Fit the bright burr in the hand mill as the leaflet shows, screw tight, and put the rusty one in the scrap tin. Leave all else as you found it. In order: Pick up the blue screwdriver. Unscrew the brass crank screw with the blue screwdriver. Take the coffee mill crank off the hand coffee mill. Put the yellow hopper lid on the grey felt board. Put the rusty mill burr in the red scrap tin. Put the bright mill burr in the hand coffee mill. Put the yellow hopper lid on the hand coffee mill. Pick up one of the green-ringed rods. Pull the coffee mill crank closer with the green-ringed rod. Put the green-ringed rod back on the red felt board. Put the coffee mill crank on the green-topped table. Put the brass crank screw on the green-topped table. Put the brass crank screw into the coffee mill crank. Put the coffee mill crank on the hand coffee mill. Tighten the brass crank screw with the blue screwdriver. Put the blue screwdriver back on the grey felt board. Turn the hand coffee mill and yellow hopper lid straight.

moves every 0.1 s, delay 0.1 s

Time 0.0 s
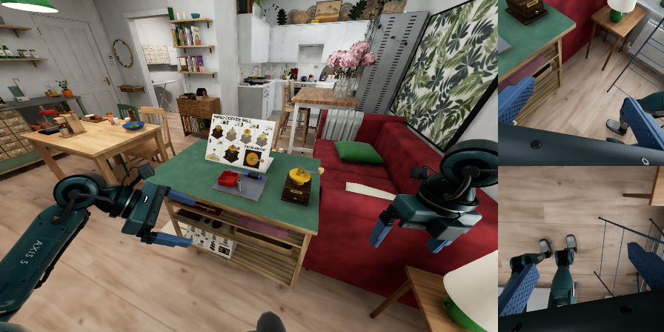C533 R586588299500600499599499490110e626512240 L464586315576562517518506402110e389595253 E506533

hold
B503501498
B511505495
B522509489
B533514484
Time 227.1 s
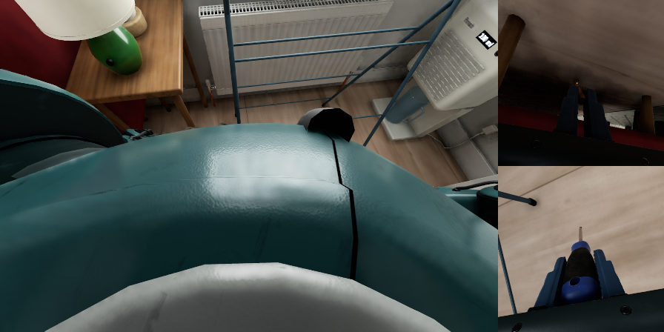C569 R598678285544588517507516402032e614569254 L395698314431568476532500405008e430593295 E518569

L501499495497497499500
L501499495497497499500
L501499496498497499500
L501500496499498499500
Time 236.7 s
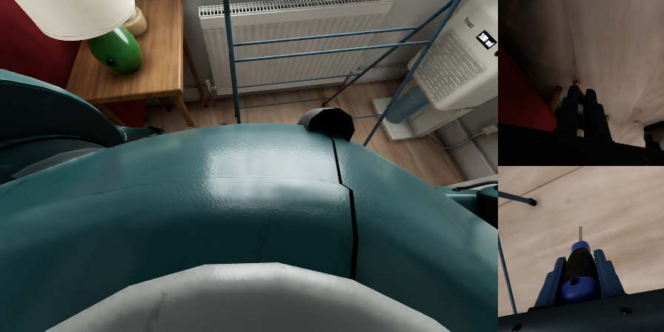C569 R598678285544588517507516402032e614569254 L389687306475580445597519484008e406581295 E518569

L505502500499497499500
L506503500499496500500
L505503501499496500500
L504503500499497500500
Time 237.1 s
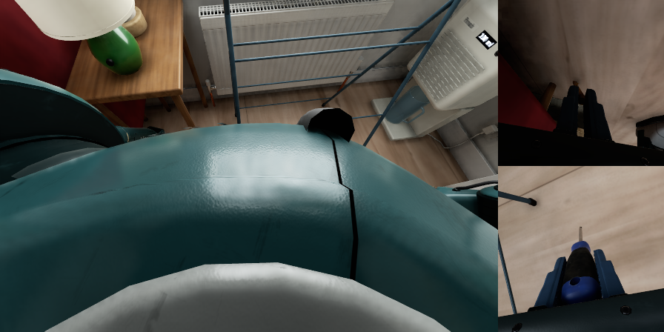C569 R598678285544588517507516402032e614569254 L391688306479579443598518488008e410583296 E518569

L504502500499498500500
hold
hold
hold
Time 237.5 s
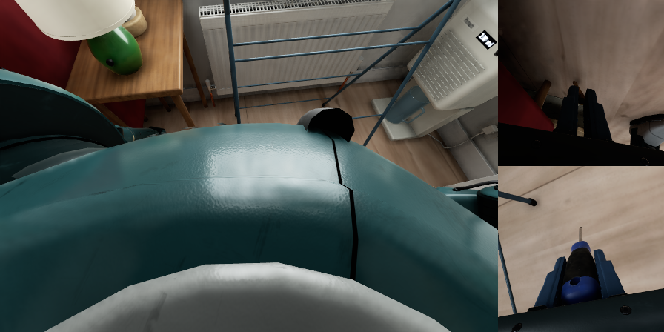C569 R598678285544588517507516402032e614569254 L393689306480579441598518491008e412584296 E518569

L498499497500501499500
L497499494499501498500
L497498492499501497500
L500498493500500496500
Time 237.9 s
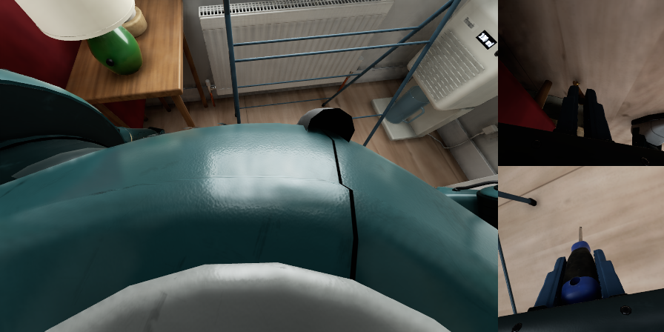C569 R598678285544588517507516402032e614569254 L392689305481579441598516490008e409583295 E518569

L502498495501498497500
L504499496500497497500
L504499496500497497500
L504499497500497497500
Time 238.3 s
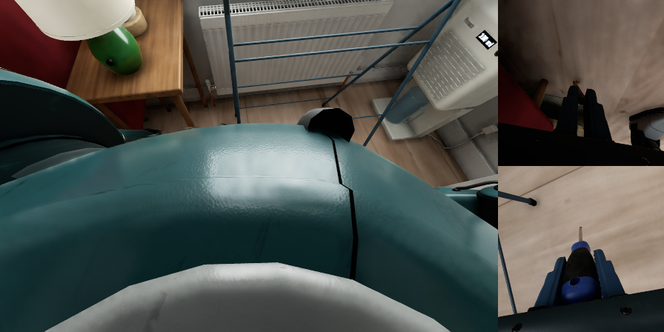C569 R598678284544588517507516402032e614569254 L393688303486580441599511492008e405582293 E518569

L505499498500497497500
L504499498500497497500
L504499498500498496500
L504499498500498496500
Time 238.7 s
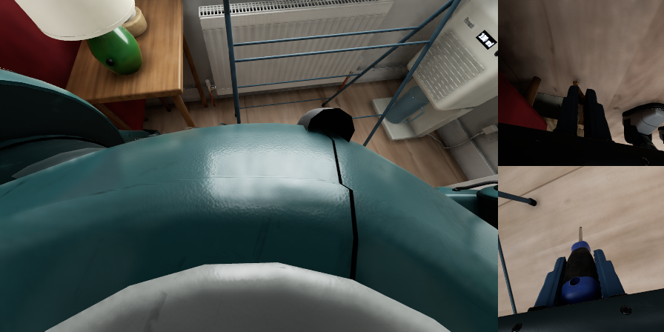C569 R598678285544588517507516402032e614569254 L395688302492580441600507496008e404581292 E518569

L505500498499498497500
L505500498499497497500
L505500499500497497500
L503500499500498498500
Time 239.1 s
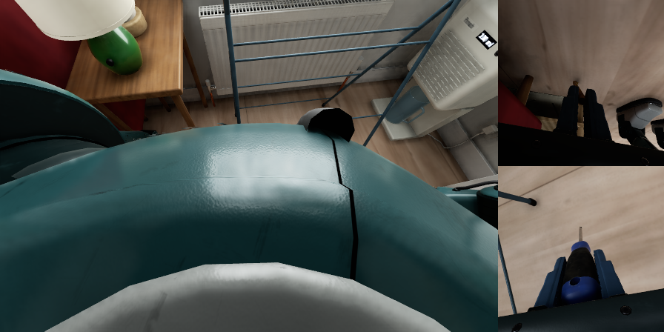C569 R598678284544588517507516402032e614569254 L397688301498580440600502500008e403581292 E518569

L504501500500498498500
L504501499
L501500499500499499500
hold
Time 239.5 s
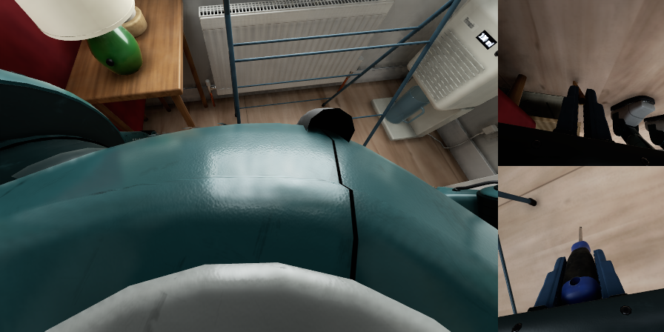C569 R598678285544588517507516402032e614569254 L398688300502580441600499502008e404581291 E518569

hold
hold
L500499502
L499499504
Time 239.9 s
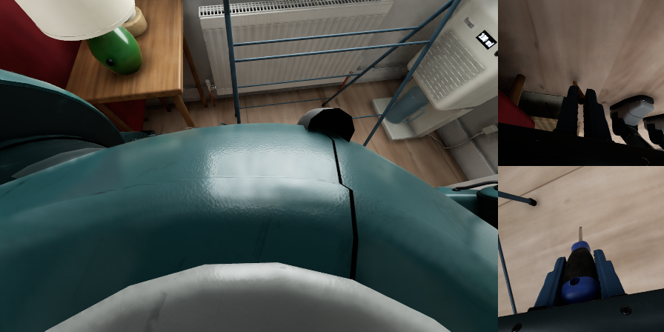C569 R598678285544588517507516402032e614569254 L398688300502580441600499502008e404581292 E518569

L498499506499501500500
L498499506499503500500
L498499501498508501500
L499498494496513501500
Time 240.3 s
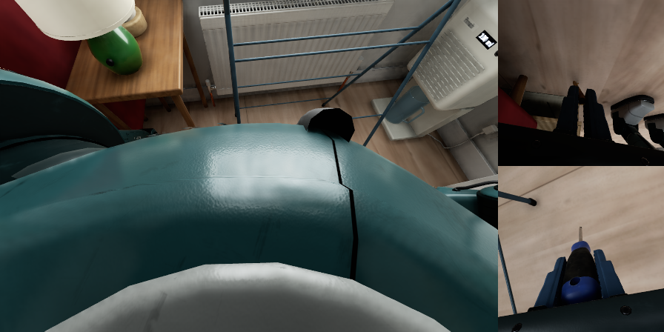C569 R598678284544588517507516402032e614569254 L397687303500580440600499499008e406582293 E518569

L501498490495516501500
L501498489495517501500
L500499489496518502500
L500500490496518502500
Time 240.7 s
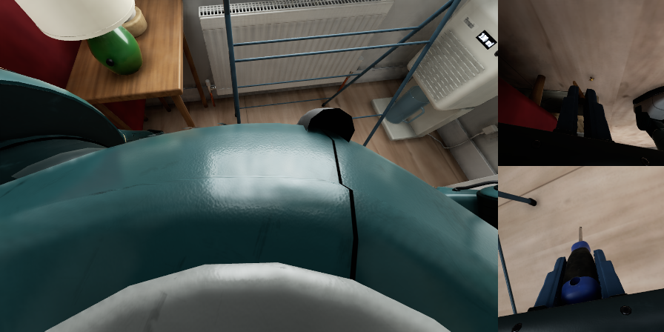C569 R598678285544588517507516402032e614569254 L397687299484575436597500476008e405582294 E518569

L499501492497518501500
L498503494498518500500
L496504496498519500500
L496504497499519501500
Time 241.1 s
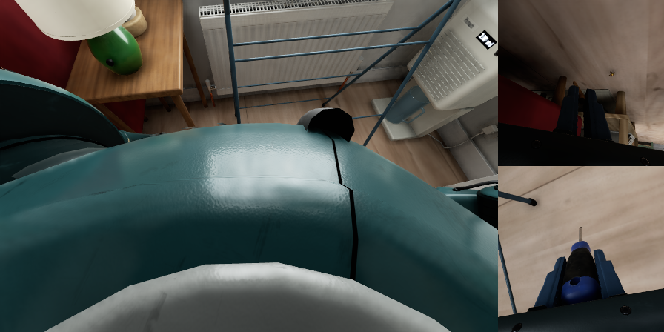C569 R598678285544588517507516402032e614569254 L396687296466573440587500451008e406582294 E518569

L496504498499518501500
L495504498499518501500
L496505498499518500500
L496504498499519500500
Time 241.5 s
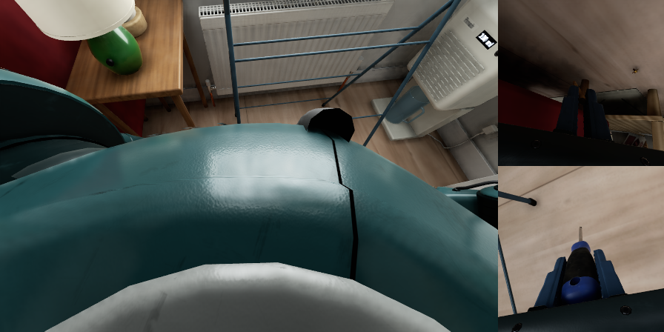C569 R598678284544588517507516402032e614569254 L395689295450571450570500429008e407582294 E518569

L496503498498518500500
L496503497497518500500
L496503497496518499500
L497502497495518499500
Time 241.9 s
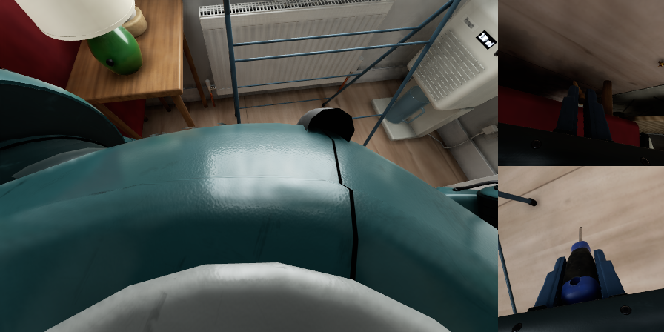C569 R598678285544588517507516402032e614569254 L393691294439570463549497413008e407583293 E518569

L497502498495518499500
L497502498495518499500
L497503497495518499500
L497502497495518499500
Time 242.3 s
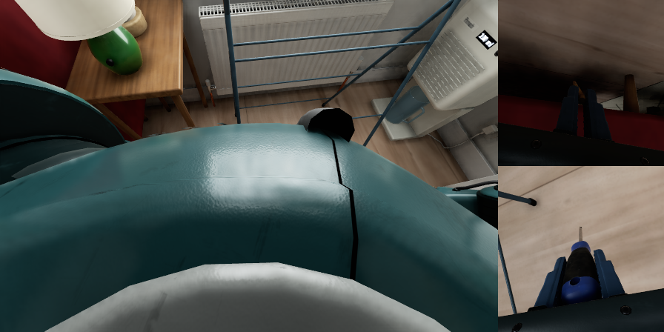C569 R598678285544588517507516402032e614569254 L392691293432569475524489403008e407583293 E518569

L497502498494517499500
L496501498493517500500
L497500498492517500500
L497498498491516501500
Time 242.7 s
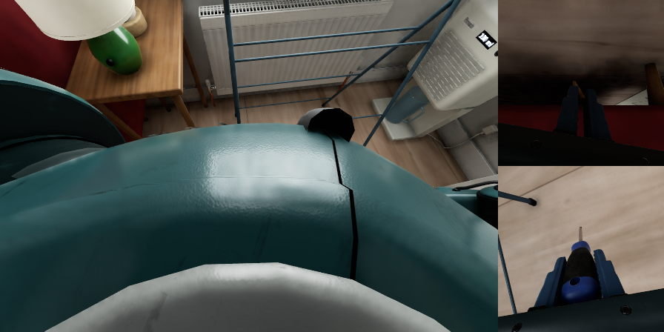C569 R598678284544588517507516402032e614569254 L390692292427567487498480402008e408584292 E518569

L497498499491516501500
L498499499491516501500
L497499499491516501500
L498499499490516501500
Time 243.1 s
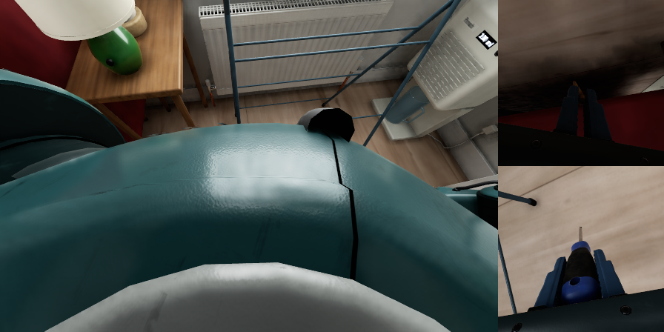C569 R598678285544588517507516402032e614569254 L389692291425565496476467409008e408584293 E518569

L497499499490516501500
L498499499491516501500
L498499498491516502500
L498498499491516502500
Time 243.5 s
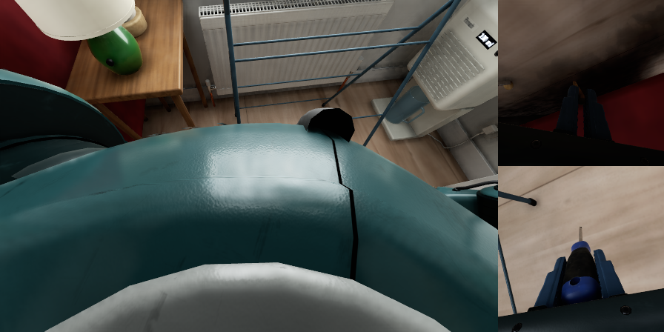C569 R598678285544588517507516402032e614569254 L388691291424564505456454422008e409584293 E518569

L498497500491516502500
L498496501490516503500
L499496502490515505500
L500495503490515506500
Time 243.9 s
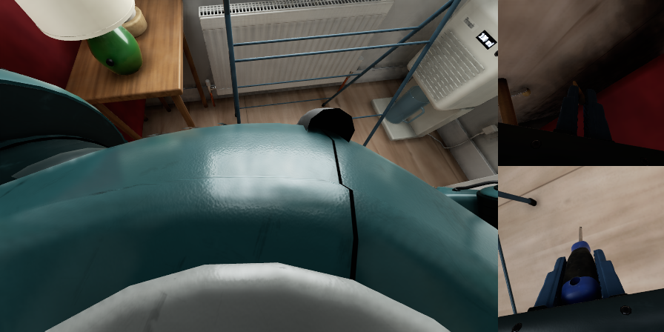C569 R598678285544588517507516402032e614569254 L388690291423563514442442442008e409584294 E518569

L500494503491515506500
L499494503491515506500
L499495503490515506500
L500495503490515505500
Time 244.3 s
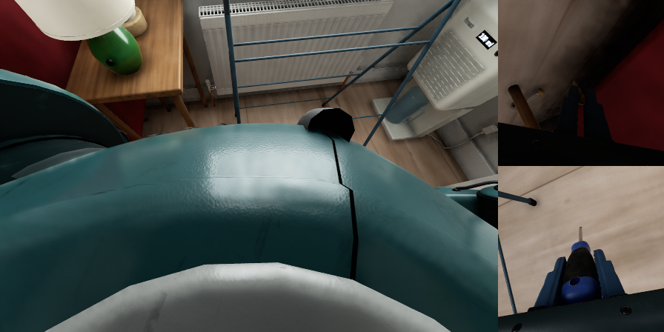C569 R598678285544588517507516402032e614569254 L387688292422558523438430465008e411585295 E518569

L500494503490515505500
L500494504490515506500
L500494506491515506500
L501493508491515506500
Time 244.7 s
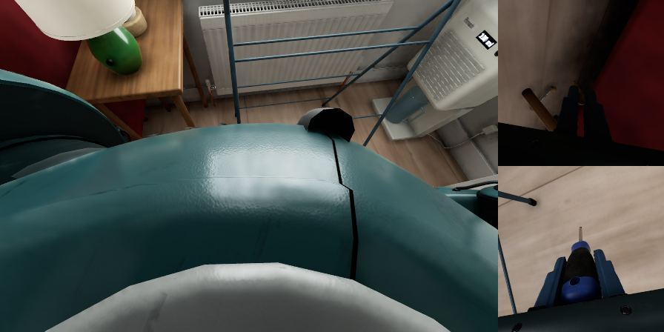C569 R598678285544588517507516402032e614569254 L387685294423556531439422490008e412584296 E518569

L501492510490515507500
L502492512490514507500
L502492513490514507500
L501493512491513506500
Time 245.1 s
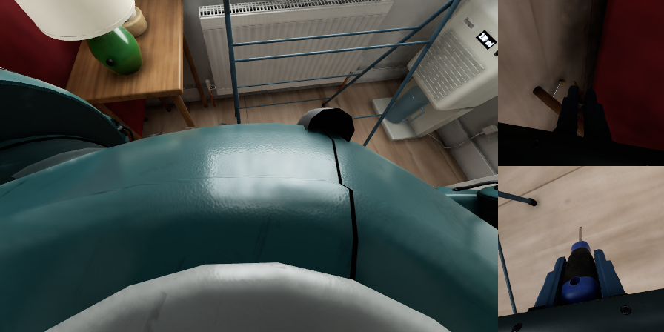C569 R598678285544588517507516402032e614569254 L388682298426554539447417514008e413582300 E518569

L501494509493510505500
L501496506496507503500
L501498503498503502500
hold
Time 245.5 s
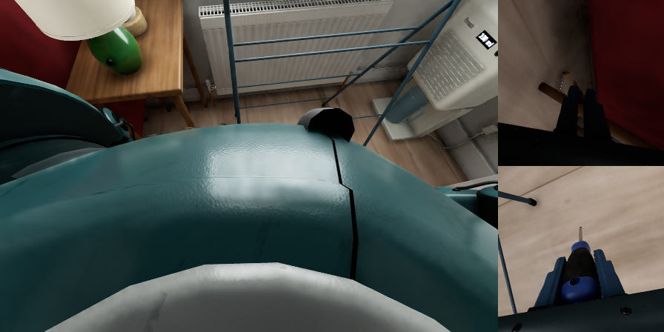C569 R598678285544588517507516402032e614569254 L389680302428554544455416529008e413581302 E518569

L500500500500500500500
hold
hold
L499501503498501501500
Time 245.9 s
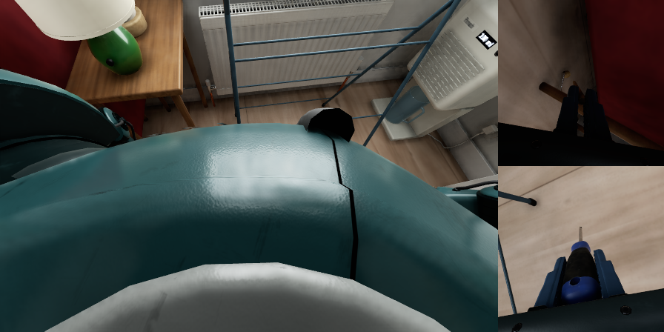C569 R598678285544588517507516402032e614569254 L389680302428553544455415529008e413581302 E518569

L498502506495503502500
L498504509491505502500e496497501
L497505511489506503500e493496499
L496504511490505503500e495497500
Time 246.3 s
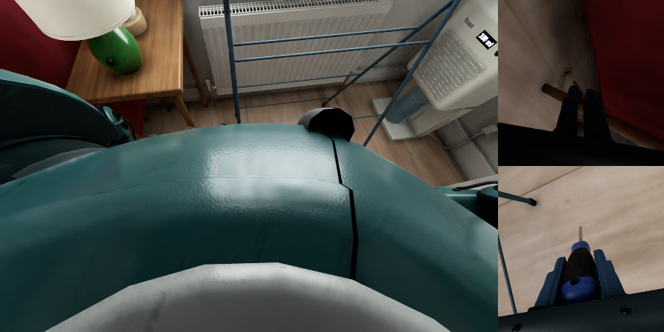C569 R598678285544588517507516402032e614569254 L388681305429556543459418539008e412580302 E518569

L497504509492505502500
L499502505495503501500
L500499500498500500500
L502497494499497498500
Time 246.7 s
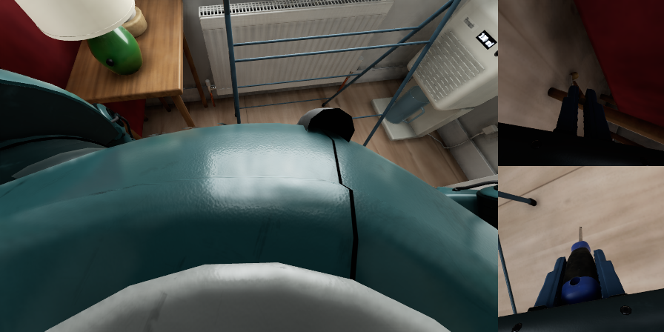C569 R598678284544588517507516402032e614569254 L387682308430558541464421549008e412579303 E518569

L502496490500496497500
L503496488500495496500
L503495488500495496500
L503495488500495496500
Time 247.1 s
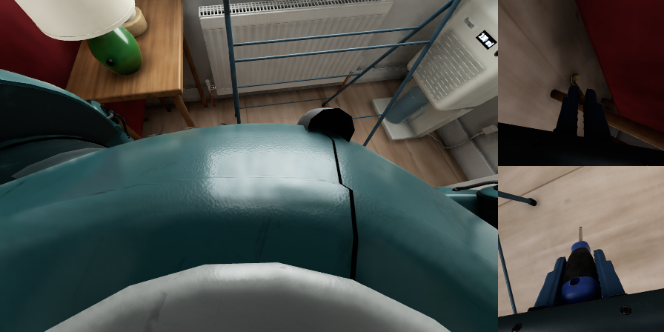C569 R598678285544588517507516402032e614569254 L388681304430561536457423547008e409576303 E518569

L502495488499495496500e488493497
L502494489499495495500e484491495
L502494489499494495500e484490495
L502494489499494495500
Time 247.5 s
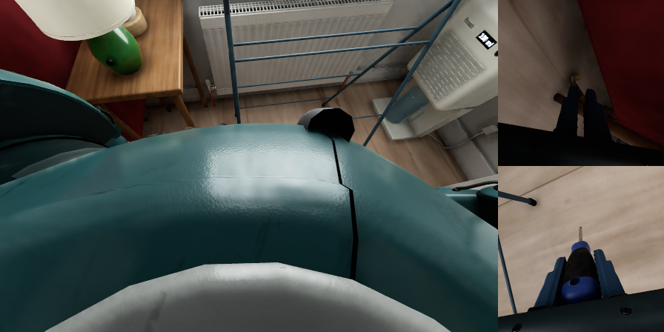C569 R598678285544588517507516402032e614569254 L389678299432566531449426544008e403573302 E518569

L502493489499494495500
L502494492499495496500
L502496494499497497500
L500498496499498499500
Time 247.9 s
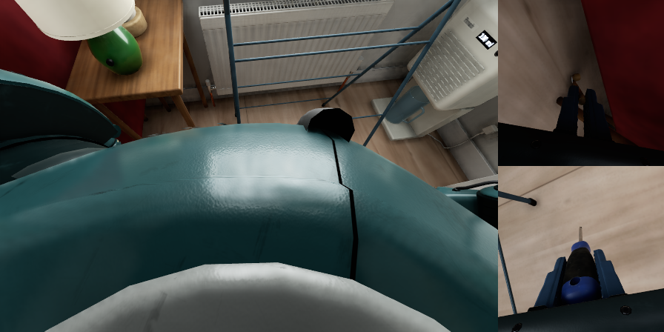C569 R598678285544588517507516402032e614569254 L390676295434571525441431541008e399569301 E518569

hold
hold
L501499499500498499500
L503499498501495498500
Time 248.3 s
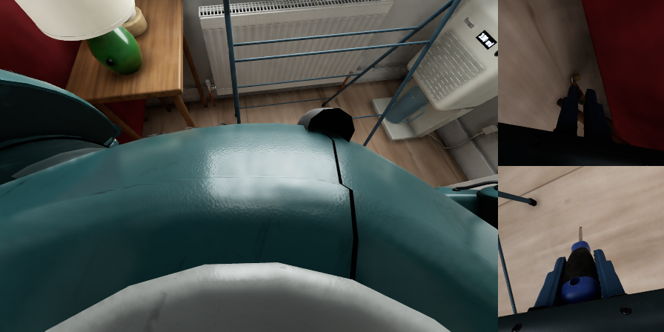C569 R598678285544588517507516402032e614569254 L390675294434572524440431541008e399568301 E518569

L507498497503491496500
L510498496504488494500
L511497495504485493500
L511497495504485493500
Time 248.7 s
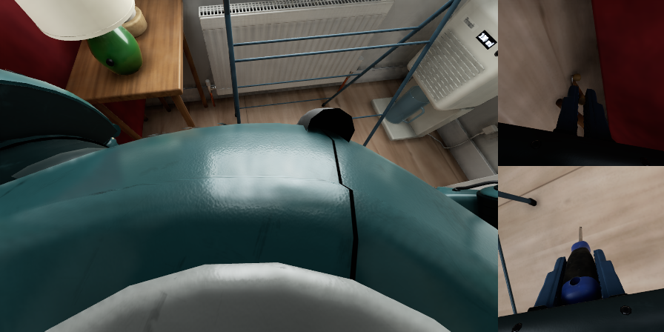C569 R598678285544588517507516402032e614569254 L393674292436575517430434528008e397567301 E518569

L511497495504485493500
L511497496504485493500
L511498497505484494500
L512499500505484495500
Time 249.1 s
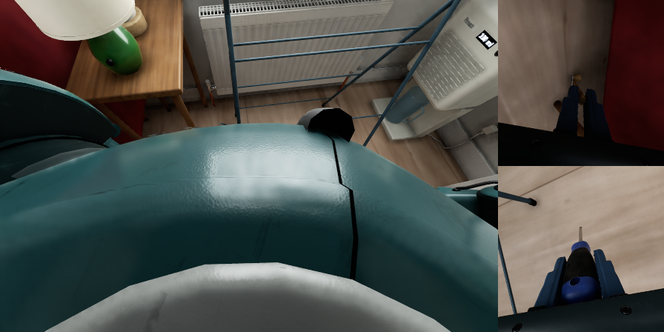C569 R598678285544588517507516402032e614569254 L398673291441580508420440507008e394564300 E518569

L513501501505484496500
L513501503506484496500
L514501504506484496500
L513501505506484496500
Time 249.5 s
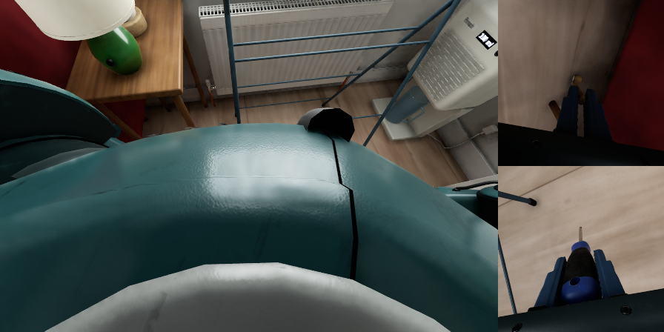C569 R598678284544588517507516402032e614569254 L403673291445583502418446482008e394564300 E518569

L512501506506484496500
L511501506506484496500
L511500506506484496500
L510499506506484496500
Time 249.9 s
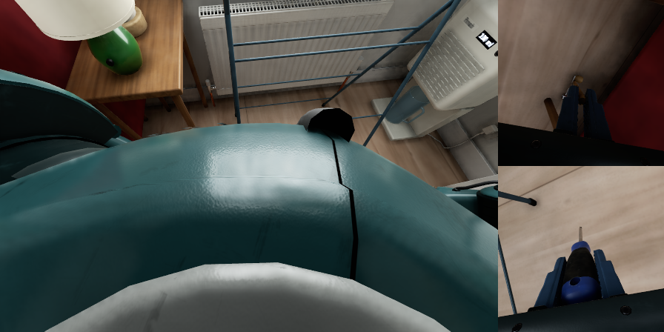C569 R598678285544588517507516402032e614569254 L408673294449586497423452459008e394564299 E518569

L509499507506484496500
L508499508506483496500
L507499508506484497500
L507498507505484497500
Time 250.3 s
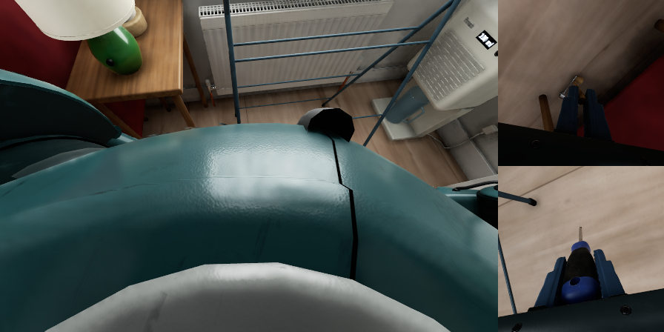C569 R598678285544588517507516402032e614569254 L412673297455589493433461437008e393563299 E518569

L506497507506484497500
L505497508506484497500
L505498508506484498500
L507500508506483498500
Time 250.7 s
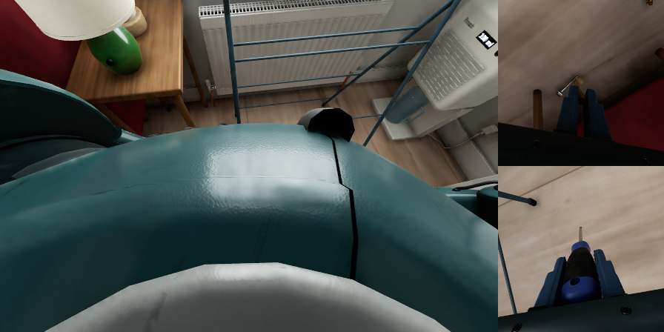C569 R598678285544588517507516402032e614569254 L414672300460591490449469420008e392561298 E518569

L508501508506483499500
L509501509505484500500
L509501509505484500500
L509501510505483500500
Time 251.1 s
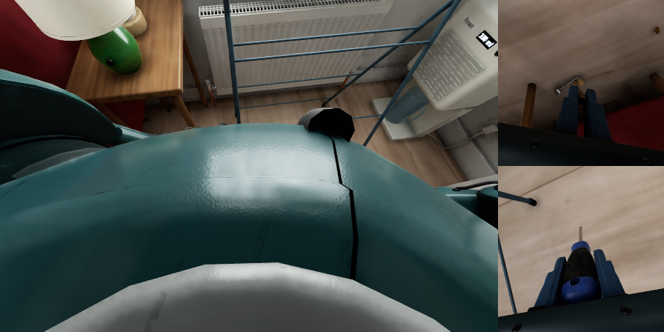C569 R598678284544588517507516402032e614569254 L417672304463592488470476408008e393563299 E518569

L507501510505483500500
L506501510505484500500
L505500509506484500500
L505500509506483500500
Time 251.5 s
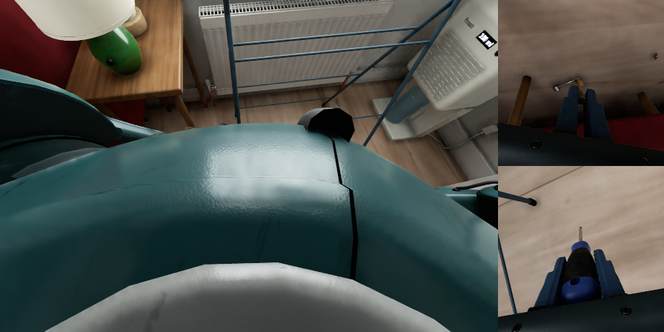C569 R598678285544588517507516402032e614569254 L420672308466593487494484402008e394564299 E518569

L503500510505483500500
L502500509505484501500
L501499508505484501500e501498503
L500499508505485501500
